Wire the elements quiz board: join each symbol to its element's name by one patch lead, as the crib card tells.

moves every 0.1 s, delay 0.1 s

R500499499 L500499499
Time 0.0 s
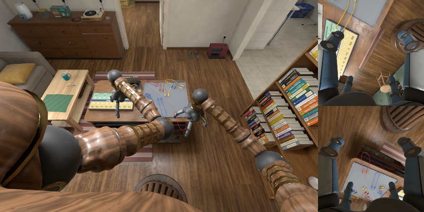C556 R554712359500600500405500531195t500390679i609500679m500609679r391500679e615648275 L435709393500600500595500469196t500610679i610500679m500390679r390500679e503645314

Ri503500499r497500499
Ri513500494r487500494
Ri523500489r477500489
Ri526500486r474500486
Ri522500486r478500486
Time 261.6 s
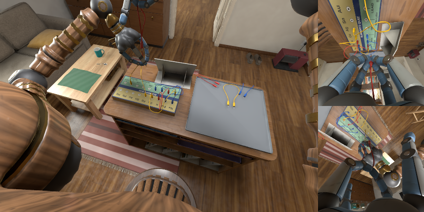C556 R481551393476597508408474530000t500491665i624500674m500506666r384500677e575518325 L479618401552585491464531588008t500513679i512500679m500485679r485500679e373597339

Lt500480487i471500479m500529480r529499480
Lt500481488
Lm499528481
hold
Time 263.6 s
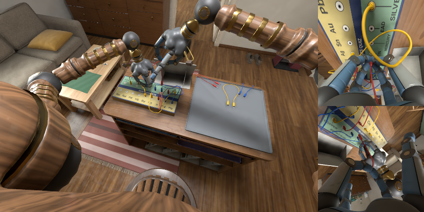C556 R502609389445582517422443524000t500491665i624500674m500506666r384500677e625563316 L482661398522597492456518588006t500512678i511500679m501487678r485500678e382604343

Re500503500 L501501498
hold
hold
hold
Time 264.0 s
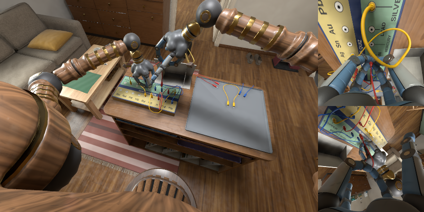C556 R503609389445582517422443524000t500491665i624500674m500506666r384500677e625564316 L482661398522597492456517588006t500512678i511500679m501487678r485500678e382605343

hold
hold
hold
hold
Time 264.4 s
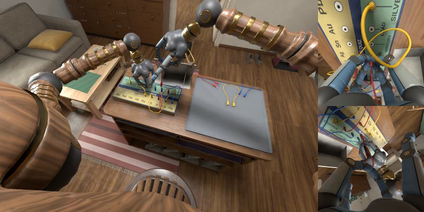C556 R503609389445582517422443524000t500491665i624500674m500506666r384500677e625564316 L482661398522597492456517588006t500512678i511500679m501487678r485500678e382605343

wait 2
L501499499501500500500
L501500499
L500501499
L500502499
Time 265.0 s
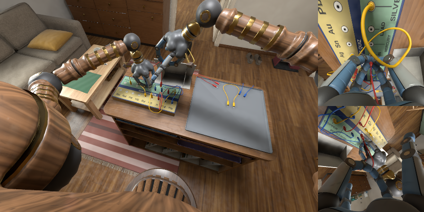C556 R503609389445582517422443524000t500491665i624500674m500506666r384500677e625564316 L482662398522597493456517588006t500512678i511500679m501487678r485500678e382605343

L501503499
L501503499
L500503498
L500503499
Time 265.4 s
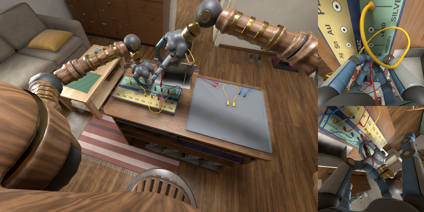C556 R503609389445582517422443524000t500491665i624500674m500506666r384500677e625564316 L482663398522597493456517588005t500511678i511499679m500487678r485500678e382606343

L501502499
hold
hold
L500503499500500498500t500478486i468501476m500532477r533500477
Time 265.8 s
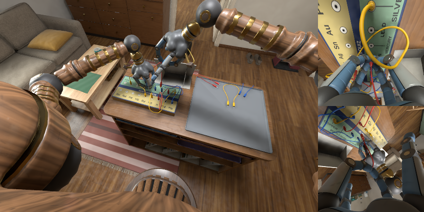C556 R503610389445582517422443524000t500491665i624500674m500506666r384500677e625564316 L482664398522597493456517588005t500511678i511499679m500487678r485500678e382606343

L500506499499500497500t500475482i464501471m500537472r537500472
L500508499499500498500i463501470m500537471
L501511499500500499500r538500471
L501510499
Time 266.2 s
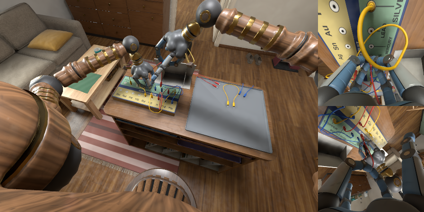C556 R503609390445582517422443524000t500491665i624500674m500506666r384500677e625564316 L482665398525596492456519588005t500511678i510499678m500487678r486500678e382608342

hold
L501503498
L501501498
hold
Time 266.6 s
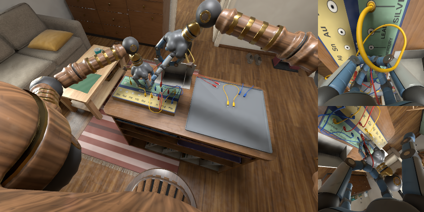C556 R503610390445582517422443524000t500491665i624500674m500506666r384500677e625564316 L482665398525596492457519588005t500511678i510499678m500487678r486500678e381608341

hold
hold
Lt500479485i468501474m499533475r533500475
L501501499t500496494i489501489m499513489r513500489
Lt500514500i515501499m500488499r489500499
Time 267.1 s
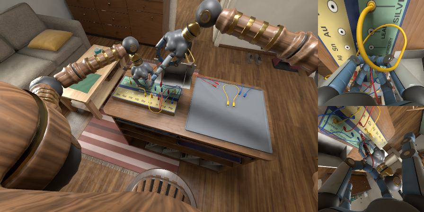C556 R503609389445582517422443524000t500491665i624500674m500506666r384500677e625564316 L482666398525596492457519588006t500512677i511500678m500487678r485501678e382608341

Lt500523502i524500501m500479501r480499501
Lt500524503i526500503m499476503r477499503
Lt500515502i517500503m499484503r485499503
Lt500511502i507500501m500494501r495500501
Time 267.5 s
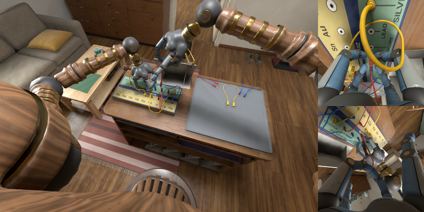C556 R503609389445582517422443524000t500491665i624500674m500506666r384500677e625564316 L482666398525596492457519588047t500532677i533500678m500465679r465500679e382608341

Lt500508502i503500501m500500501
L500497499t500505502m500501500
L500489499t500499501i496500499m500507498r507500498e500491505
L500478499t500491497i488500495m500513494r513500494
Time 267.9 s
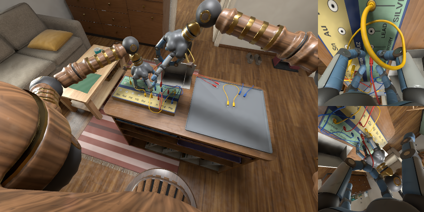C556 R503609389445582517422443524000t500491665i624500674m500506666r384500677e625564316 L482664398525596492456519588052t500537679i535500678m500466679r466500679e381607341

L500465498t500485494i481500492m500518491r519500491
R498498498 L496459495499500498500t500490496i488500495m500511495r511500495
R493498498 L491458493498500494500t500498500i498500500m500501500r501500500
R486498499 L482462490497500490500t500511505i515500507m500485507r484500507e482496486
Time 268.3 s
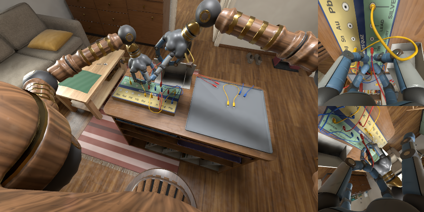C556 R501609389445582517422443524000t500491665i624500674m500506666r384500677e624563317 L480647396529595491457521588024t500524674i519500672m500480672r480500672e377601341

R478497499 L473470486496500488500r485500507
R474496499 L467479482495500487500
R472496499e478497513 L464489480495501487500r495500502
R472496499e478494512 L468496482495501487500
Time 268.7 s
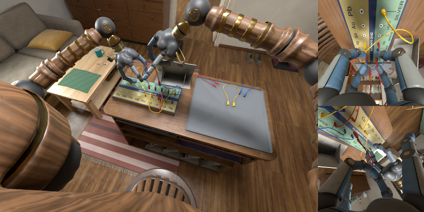C556 R490608390445582517422443524000t500491665i624500674m500506666r384500677e616562322 L467638389546588486462534586049t500535679i534500679m500466679r465500679e366606326

R473496499500501500500e477496512 L477500486495500487500i501500500
R475496499e478497511 L487501492496500489500
R478496499e479498510 L495500497498500493500r502499499
R483498499e484499507 L500500498498500496500
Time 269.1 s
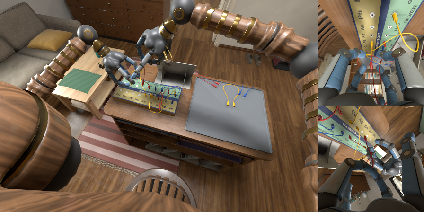C556 R479607390446582517422443525000t500491665i624500674m500506666r384500677e607560326 L461638386560578482469544584049t500535679i534500679m500466679r463501680e364615316

R489498498500500501500 Lr503499498
R494498498 L500498499r503499498
Lr503499498
hold
